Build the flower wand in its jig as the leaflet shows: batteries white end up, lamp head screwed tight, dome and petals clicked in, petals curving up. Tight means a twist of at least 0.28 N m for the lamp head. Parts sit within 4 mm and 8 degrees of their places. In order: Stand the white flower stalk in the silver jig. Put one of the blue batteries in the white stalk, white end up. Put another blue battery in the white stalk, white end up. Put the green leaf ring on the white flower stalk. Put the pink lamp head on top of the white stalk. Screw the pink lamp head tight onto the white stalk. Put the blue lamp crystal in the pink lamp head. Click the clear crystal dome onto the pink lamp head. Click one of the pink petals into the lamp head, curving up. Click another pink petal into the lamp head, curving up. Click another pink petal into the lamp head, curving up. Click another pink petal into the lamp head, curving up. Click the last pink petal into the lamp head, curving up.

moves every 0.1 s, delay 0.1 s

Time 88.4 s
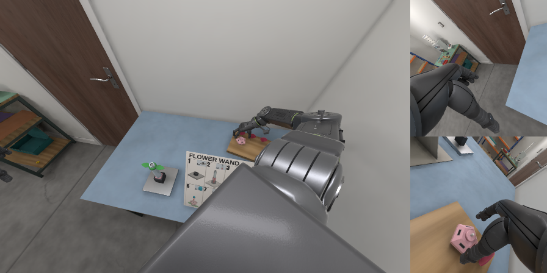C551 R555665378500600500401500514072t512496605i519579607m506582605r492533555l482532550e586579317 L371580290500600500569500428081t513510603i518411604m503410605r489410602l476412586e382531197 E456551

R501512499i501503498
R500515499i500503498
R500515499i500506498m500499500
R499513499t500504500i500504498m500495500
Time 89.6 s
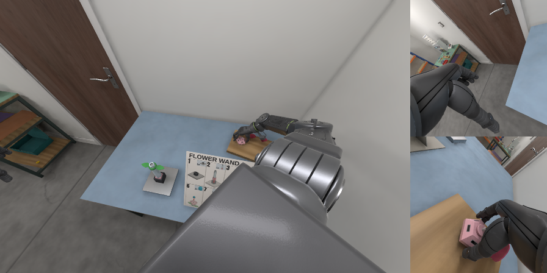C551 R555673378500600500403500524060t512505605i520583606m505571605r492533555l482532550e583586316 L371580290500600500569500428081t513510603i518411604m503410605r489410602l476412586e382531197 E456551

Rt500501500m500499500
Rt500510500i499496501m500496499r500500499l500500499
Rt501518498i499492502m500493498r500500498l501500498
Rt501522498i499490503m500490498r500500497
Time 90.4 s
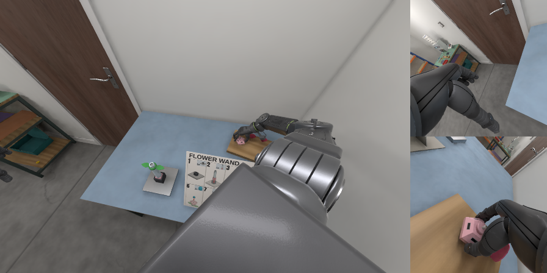C551 R555673378500600500403500524051t513510605i519575608m505571605r492533552l483533547e583586316 L371580290500600500569500428081t513510603i518411604m503410605r489410602l476412586e382531197 E456551

Rt500501500i500503499m500501500r500500501
Rt500499500i500504499m500502500
Rt500499500m500503500
Rt500499500m500503500
Rt500494500i500506499m500507500
Rt500483499i500509498m500512500r500500501l500500501
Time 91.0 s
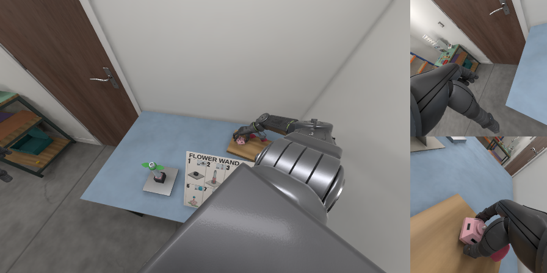C551 R555673378500600500403500524055t513508605i519576608m505575606r492533553l482533548e583586316 L371580290500600500569500428081t513510603i518411604m503410605r489410602l476412586e382531197 E456551

Ri501511497m500513500
Rt500488499r500500502l500500501
hold
Rt500502501i500501500m500500499
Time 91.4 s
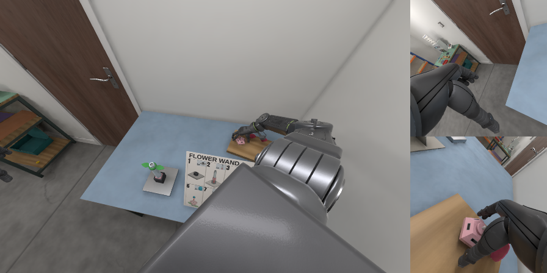C551 R555673378500600500403500524080t513491604i520586605m505589606r492533555l482532550e583586316 L371580290500600500569500428081t513510603i518411604m503410605r489410602l476412586e382531197 E456551

Rt499508501i500497500m500496500
R498498499m500495500
R498498498500501500500t500503500i500496500m500495500
Ri500496500m500495500
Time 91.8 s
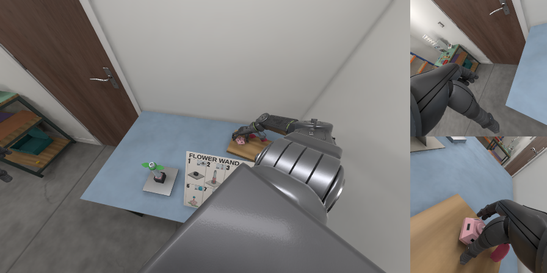C551 R555673378500600500403500525074t512497604i520582606m505584605r492533555l482532550e583586316 L371580290500600500569500428081t513510603i518411604m503410605r489410602l476412586e382531197 E456551

Ri500496500m500495500
R500499499i500496500m500495500
Rt500500499i500496500m500495500
Rt499502499i500496500m500495500
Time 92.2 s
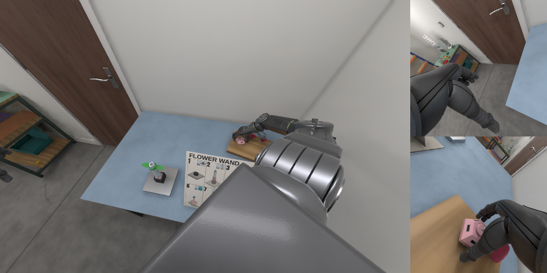C551 R555673378500600500403500525068t513497605i520577606m505578605r492533555l482532550e583586316 L371580290500600500569500428081t513510603i518411604m503410605r489410602l476412586e382531197 E456551

Rt500505500i500496500m500495500
Rt500506500i500496500m500495500
Rt500506500i500496500m500495500
Rt500505500i500496500m500495500
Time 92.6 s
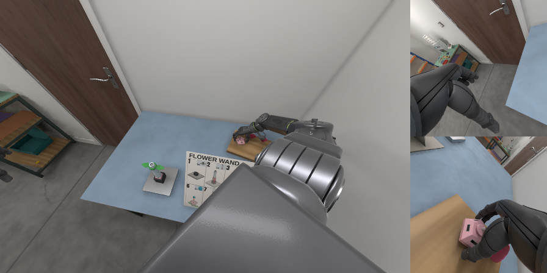C551 R555673378500600500403500525057t513503604i520572606m505572605r492533555l482532550e583586316 L371580290500600500569500428081t513510603i518411604m503410605r489410602l476412586e382531197 E456551

Rt500505500i500496500m500495500
Rt500505500i500496500m500495500
Rt500501500i500496500m500500499
Rt500508500i500497500m500497499r500501500
Rt501517499i499494499m500493498r500501498l500501498
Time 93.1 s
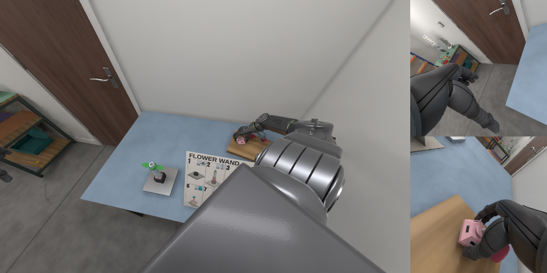C551 R555673378500600500403500525051t513505604i520569606m505569605r492533555l482533550e583586316 L371580290500600500569500428081t513510603i518411604m503410605r489410602l476412586e382531197 E456551

Rt501524497i499491499m500489498r500500497l501500498
Ri499490499l501500498
R500497499t501522497i499488499m500488498r500500498l501500498
R499494499r500500498l500500498
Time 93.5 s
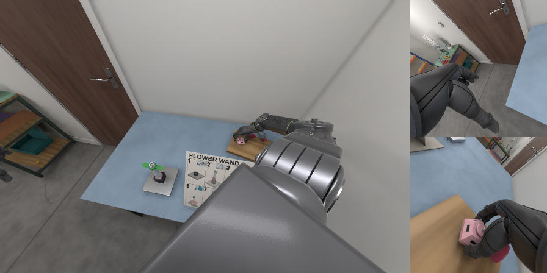C551 R555673378500600500403500525048t513508604i520569605m505568605r492533552l483533547e583586316 L371580290500600500569500428081t513510603i518411604m503410605r489410602l476412586e382531197 E456551

R500488499r500500498l500500498
R500482498e509480503
R498476499500502499500r500500498l500500498
R491472500499507499500
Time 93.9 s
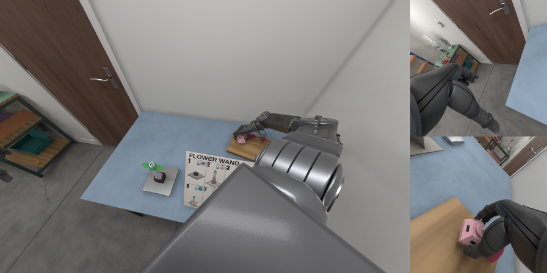C551 R555668378500600500403500526048t513507604i520568606m505568605r492533550l482533545e586580316 L371580290500600500569500428081t513510603i518411604m503410605r489410602l476412586e382531197 E456551

R476474501499513501500e509472504
R457481500499519504500r499501499l500501499
R441485498500522508500
R432487495501523513500
